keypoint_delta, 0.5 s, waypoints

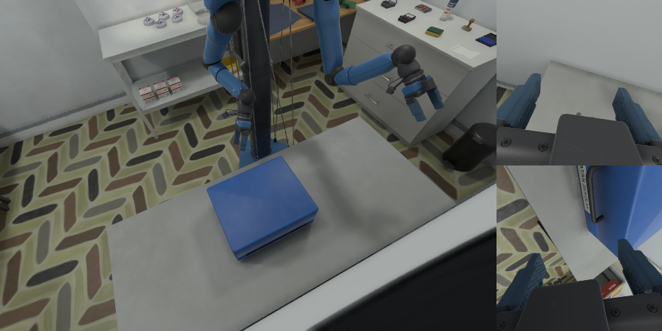R -109 847 682, -23 77 -59, 36 -50 -79, 94. L 616 630 620, 45 58 -68, -84 0 -55, 94. Base. Camera 1823, -6 83 55, 100 8 0

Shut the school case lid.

R497499506501499498500498499 L496496507501499499501499499 B407500499
